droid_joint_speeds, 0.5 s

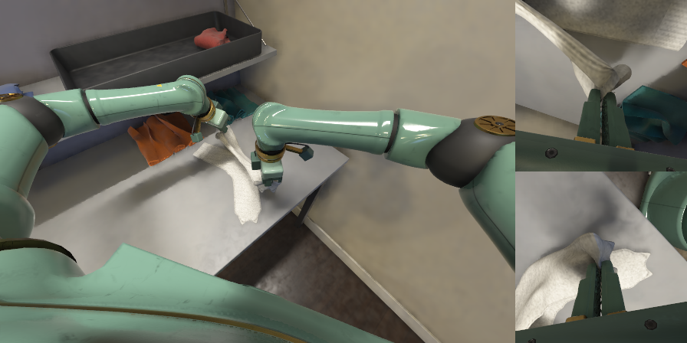R joints 91 -3 -101 82 114 -94 1, 421 80 113, 0 0 -100, -92 -39 0, 4. L joints 78 54 -85 95 80 -66 54, 586 292 114, 46 -10 -88, 20 98 -1, 4. Torso joints 339. Base. Head 17 54. Camera 135 22 565, 55 17 -81, 30 -95 0

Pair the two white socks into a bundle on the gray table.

[-0.16, -0.20, -0.07, -0.18, -0.15, 0.09, 0.02, 0.95, -0.17, 0.13, -0.01, 0.01, -0.13, 0.23, -0.13, 0.95, 0.000, 0.000, 0.000, 0.000, 0.00, 0.00]
